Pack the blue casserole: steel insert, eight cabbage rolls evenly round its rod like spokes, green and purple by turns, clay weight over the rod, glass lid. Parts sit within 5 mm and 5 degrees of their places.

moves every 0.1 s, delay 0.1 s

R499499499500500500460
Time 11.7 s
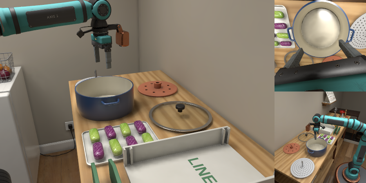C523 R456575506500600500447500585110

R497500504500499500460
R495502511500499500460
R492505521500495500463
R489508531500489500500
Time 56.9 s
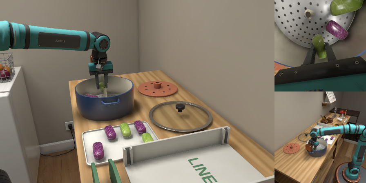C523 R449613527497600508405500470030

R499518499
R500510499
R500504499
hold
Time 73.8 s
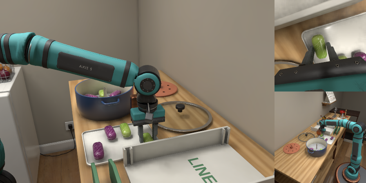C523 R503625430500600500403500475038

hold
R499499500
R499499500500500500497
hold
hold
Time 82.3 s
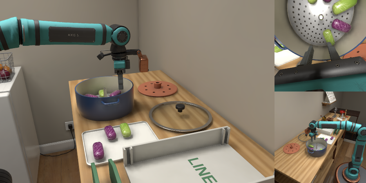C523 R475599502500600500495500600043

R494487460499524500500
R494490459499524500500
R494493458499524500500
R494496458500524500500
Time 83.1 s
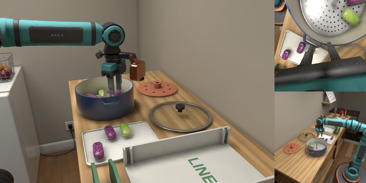C523 R472595475500600501549499587043

R494505458499524500500
R494507459500524500500
R494510460500524500500
R494513461499524500500
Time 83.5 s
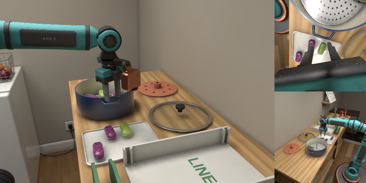C523 R470597463500600500568500573043

R494518463499524500500
R495524466499524500500
R495531471500522500500
R496537477500518500500
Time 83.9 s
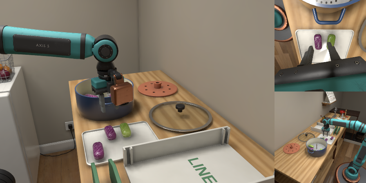C523 R468604449500600500587500549043

R497535485499512500500
R498529492499507499500
R499518496
hold
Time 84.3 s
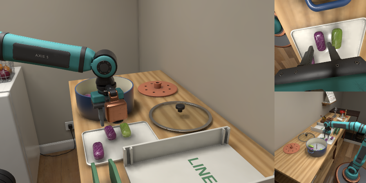C523 R468614444500600500593500536043

R499502499500500500500
hold
hold
hold
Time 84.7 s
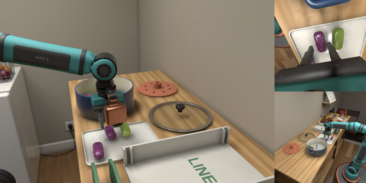C523 R468616444500600500593500535043

R499504501
R499510501
R499517501
R499519501500500500497
R499518501
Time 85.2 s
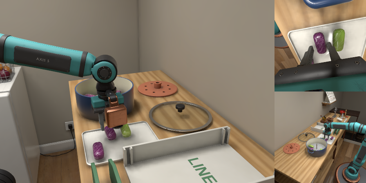C523 R468619444500600500593500536043

R499514500500500500497
hold
R499503500500500499497
R499500500
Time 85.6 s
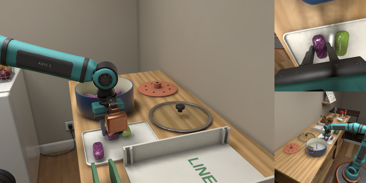C523 R468624444500600500593500536037

hold
R499500500500500500497
hold
hold
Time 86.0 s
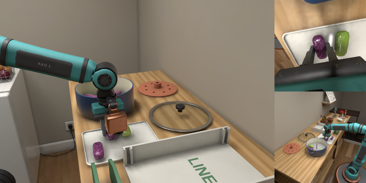C523 R468625444500600500593500536034

hold
R499499500500500500497
R499499500500500500496
R499499500500500500508
hold
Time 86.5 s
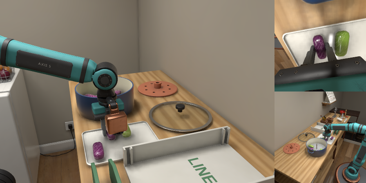C523 R468625444500600500593500536031

R499499500500500500508
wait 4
R499492500
R499483500
R499469501
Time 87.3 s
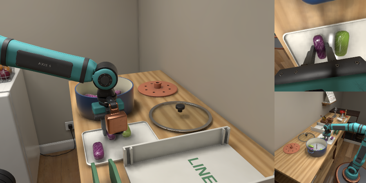C523 R468624444500600500593500536030

R499458503500499500500
R500448508500494500500
R501443514500488500500
R502444524500482500500
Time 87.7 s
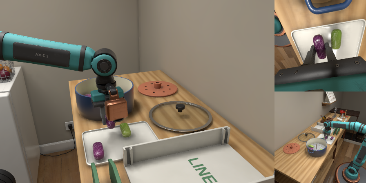C523 R468611446500600500592500539030

R503450533500479500500
R504461544500477500500
R505473551501477500500
R506484557501477500500
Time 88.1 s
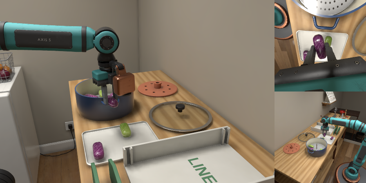C523 R469595457500600499581500559030

R507492560501477500500
R507497561501477500500
R507499561501477500500
R506500558501480500500
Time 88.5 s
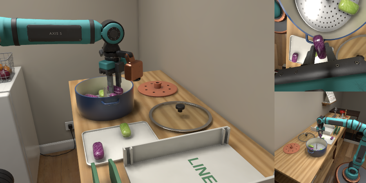C523 R472593476500600499562500578030

R506500554500483500500
R504500544500489500500
R503500533
R501499519
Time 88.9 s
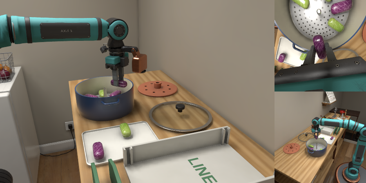C523 R474593493500600499547501588030

hold
hold
R499499500
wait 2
R499506500
